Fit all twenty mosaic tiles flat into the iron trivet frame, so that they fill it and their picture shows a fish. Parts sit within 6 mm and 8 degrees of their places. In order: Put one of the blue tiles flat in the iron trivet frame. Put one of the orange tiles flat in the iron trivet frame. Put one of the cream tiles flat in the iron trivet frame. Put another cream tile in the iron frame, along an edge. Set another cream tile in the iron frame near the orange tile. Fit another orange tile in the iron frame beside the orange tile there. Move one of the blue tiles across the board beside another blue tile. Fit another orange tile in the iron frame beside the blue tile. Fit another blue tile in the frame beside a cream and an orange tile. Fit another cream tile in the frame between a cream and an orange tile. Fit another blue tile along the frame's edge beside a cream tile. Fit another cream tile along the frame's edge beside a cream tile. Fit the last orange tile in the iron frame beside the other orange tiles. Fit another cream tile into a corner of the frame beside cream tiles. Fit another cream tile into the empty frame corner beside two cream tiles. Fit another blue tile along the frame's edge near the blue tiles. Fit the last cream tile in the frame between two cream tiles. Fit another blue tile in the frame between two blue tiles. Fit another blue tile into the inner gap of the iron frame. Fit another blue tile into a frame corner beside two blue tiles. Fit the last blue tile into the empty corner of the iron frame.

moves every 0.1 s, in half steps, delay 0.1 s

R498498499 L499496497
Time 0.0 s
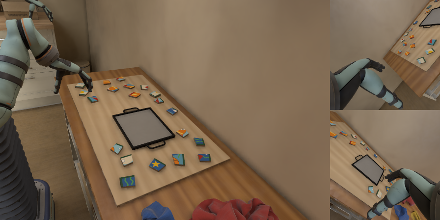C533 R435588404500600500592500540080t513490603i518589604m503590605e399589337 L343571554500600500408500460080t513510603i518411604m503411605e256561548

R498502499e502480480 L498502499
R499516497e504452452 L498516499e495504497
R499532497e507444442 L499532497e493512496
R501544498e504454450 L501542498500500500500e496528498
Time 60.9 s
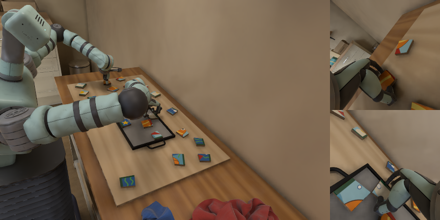C533 R500650464501600500586499551023t513514591i514563592m506537553e484582380 L427653547500600500535500406023t514486591i514437591m505463554e367582539

Rm500499506
R499492497m500499506 L499494497
R500484496i500501500m500500505 L499490497
R511476488502504501500m500500504 L499488497
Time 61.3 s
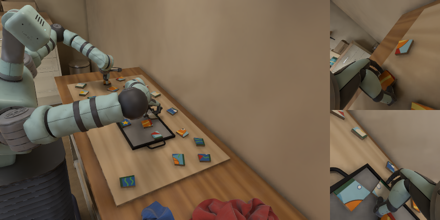C533 R500649464501600500586499551025t513513591i513565592m506536558e484582380 L427653547500600500535500406024t514486591i514437591m505462553e367582539

R527470476502508501500e499486486 L497486496
R550468459500514500500 L499482497
R569472444500518500500 L499478497
R582484438500522500500 L505474487500508500500
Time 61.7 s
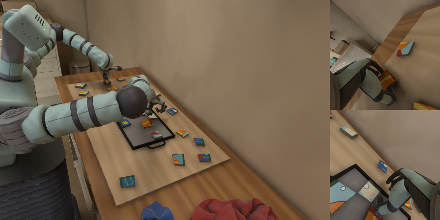C533 R507644459500600501589499545026t513513591i513566592m506536562e484578375 L427651547500600500535500406024t514486591i514437591m505462553e366581539

R586492435498524499500 L512470474500520500500
R586496435498522499500 L521468457500536500500
R584498434500522500500 L531470439500548500500
R584506434500524500500 L536474431500554500500
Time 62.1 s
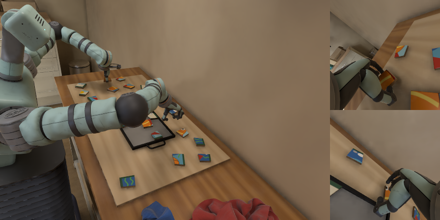C533 R526642446500600500596500530026t513513591i513566592m506536562e485580367 L430645542500600500520500402024t514486591i514437591m505462553e366579538

R583514436498524499500e505518496 L537476429500558500500
R581520439498522499500e505522503 L538486430500558500500
R574522444501520498500e508528507 L537494432498558499500
R553520458501516498500 L536496431498558499500
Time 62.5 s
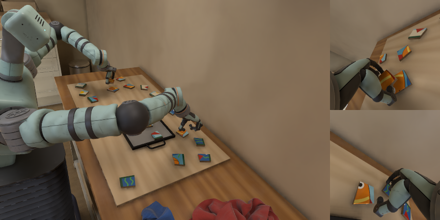C533 R544645432499600500599501512026t513513591i513566592m506536562e486583364 L439641527499600501477500403024t514486591i514437591m505462553e369579538

R530516473499510497500 L537496429498558499500
R514508487 L537496429498558499500
L537498429498558499500
L536498431498558499500
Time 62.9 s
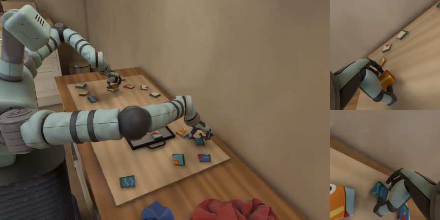C533 R553649425500600500600500504026t513513591i513566592m506536562e487587364 L447641511499600500437500422024t514486591i514437591m505462553e373581537

L537498432498558499500e531514494
L537498432498558499500e534516491
L537496429498558499500e533518493
L537498429498558499500e537522491
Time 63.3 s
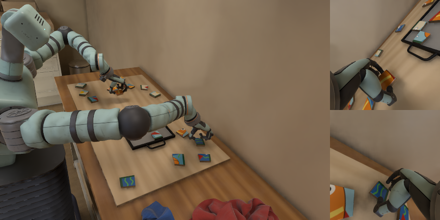C533 R553649425500600500600500504026t513513591i513566592m506536562e487587364 L456641496499600500410499457024t514486591i514437591m505462553e380584536

L538498430499558497500e541524488
L538498430498558499500
L537498432498558499500
L537496432498558499500
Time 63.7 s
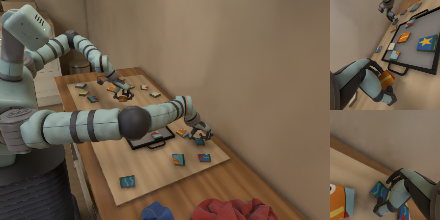C533 R553650425500600500600500504026t513513591i513566592m506536562e487587364 L464641481499600501400499500024t514486591i514437591m505462553e389588533

L536498431498558499500
L538498430498558499500
L538498430498558499500
L536498431498558499500
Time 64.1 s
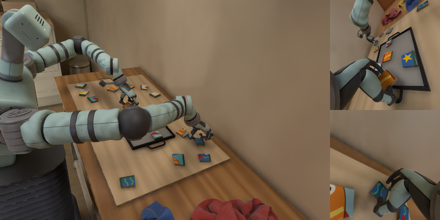C533 R553649425500600500600500504026t513513591i513566592m506536562e487587364 L473641465499600501410499544024t514486591i514437591m505462553e400592528

L536500431498556499500
L536508433498556499500
L531518439498552499500
L522522455499538497500
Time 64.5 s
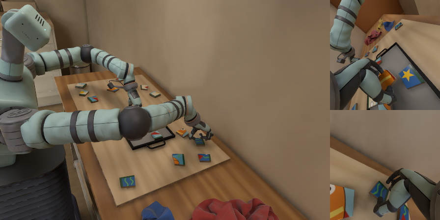C533 R553649425500600500600500504026t513513591i513566592m506536562e487587364 L481642450499600500437499578024t514486591i514437591m505462553e413599516

L513518473499524497500
L502508488
L497500496501502498500
L497496501
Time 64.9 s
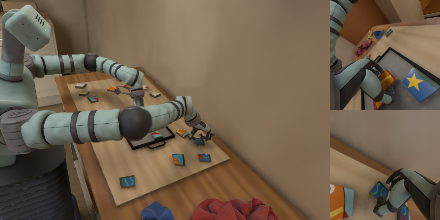C533 R553650425500600500600500504026t513513591i513566592m506536562e487587364 L485647443499600500454500589024t514486591i514437591m505462553e418605509

hold
hold
hold
L496496503
R495496502 L495496504
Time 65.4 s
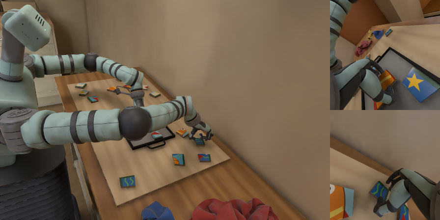C533 R553650425500600500600500504026t513513591i513566592m506536562e487587364 L485646443500600500454500589024t514486591i514437591m505462553e419605508

hold
hold
L496498500
R497496501
L497500501
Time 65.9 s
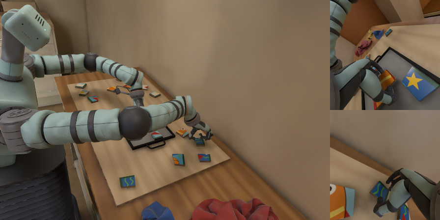C533 R553650425500600500600500504026t513513591i513566592m506536562e487587364 L485647443500600500454500589024t514486591i514437591m505462553e418605509

L496504503
L496510503
L497516501
L497516501
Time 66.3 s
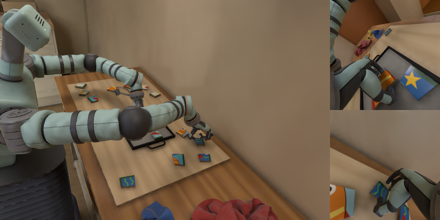C533 R553650425500600500600500504026t513513591i513566592m506536562e487587364 L485648444500600500454500589024t514486591i514437591m505462553e418606509

L497512501
hold
hold
hold
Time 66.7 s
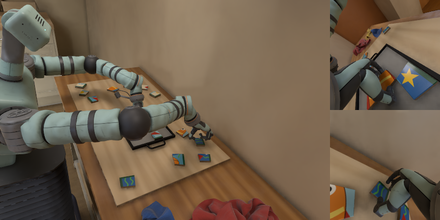C533 R553650425500600500600500504026t513513591i513566592m506536562e487587364 L485652444500600500454500589024t514486591i514437591m505462553e418608509

L496498500504498497500
L494498499506498494500t500495499i501505499
L496496500503498495500t500498500i500502500
Lt500501500i500499500
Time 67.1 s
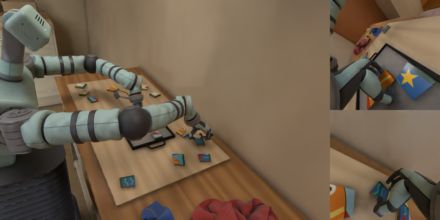C533 R553650425500600500600500504026t513513591i513566592m506536562e487587364 L485652444502600502454499589024t514486591i514436591m505462553e418608509

Lt499502500
Lt500502500i500498500
hold
Lt500501500
L497486501i500499500m500500501
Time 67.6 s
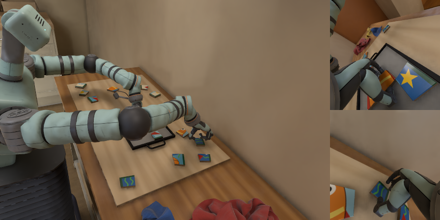C533 R553650425500600500600500504026t513513591i513566592m506536562e487587364 L485652444503600503453499588027t513488591i514434592m505462553e418607510

L496474503t499501500i499498500m500501505
L491470516m500502506
L484470537500496500500m500501506
L475468571500494500500m500500505
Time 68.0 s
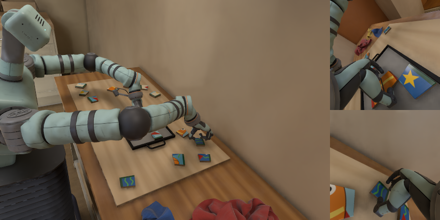C533 R553650425500600500600500504026t513513591i513566592m506536562e487587364 L484648445503600503453499588028t513489591i513433592m505464557e417605511

L468470596500492500500e446484562
L461472609499490502500m500499503e436486563
L459474612499490502500e432492558
L461484613499490502500m500500501e430496553
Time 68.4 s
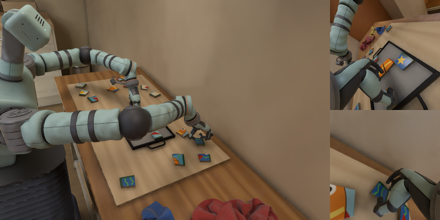C533 R553650425500600500600500504026t513513591i513566592m506536562e487587364 L478642464503600503447499585029t513489591i513432592m505464562e406602524

L461494613499492502500
L462498616499492502500
L461498613499490502500
L461498613499490502500
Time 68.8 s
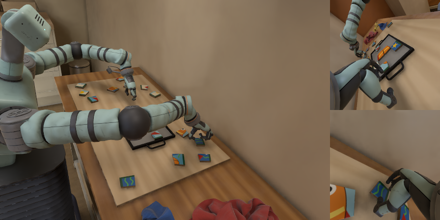C533 R553650425500600500600500504026t513513591i513566592m506536562e487587364 L470640489502600501442500581029t513489591i513432592m505463563e389601535

L461496613501490503500
L462496611502490501500
L462498611500490500500
L462502611499490502500e466496509
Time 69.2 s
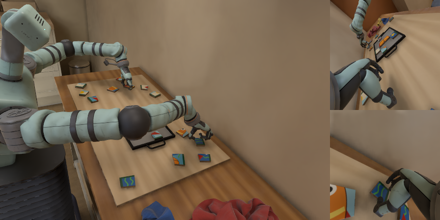C533 R553649426500600500600500504026t513513591i513566592m506536562e487587364 L462640515501600501436500576029t513489591i513432592m505463563e375601540

L463506610501490503500
L462514611502490501500
L463522610500490500500
L462526607499490502500
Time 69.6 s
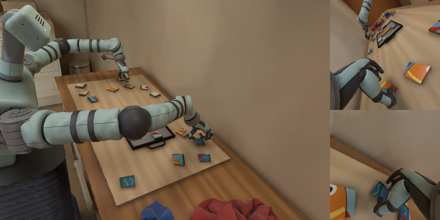C533 R553649426500600500600500504026t513513591i513566592m506536562e487587364 L454642540501600500430500571029t513489591i513432592m505463563e368601542

L465526597502492501500
L475522571502494501500
L486518542502496501500
L493510517502498501500
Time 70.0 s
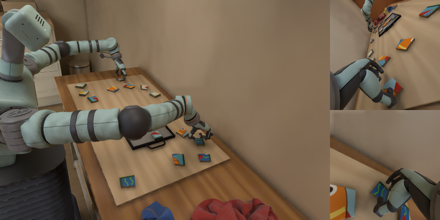C533 R553649426500600500600500504026t513513591i513566592m506536562e487587364 L446648561500600499426501567029t513489591i513432592m505463563e368605542

hold
hold
hold
L499496497
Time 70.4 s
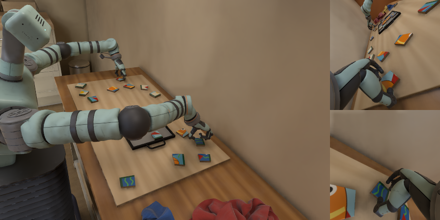C533 R553649426500600500600500504026t513513591i513566592m506536562e487587364 L446650564500600500425500566029t513489591i513432592m505463563e369606542

hold
R496500498
R496504498
R499506497
R499506497
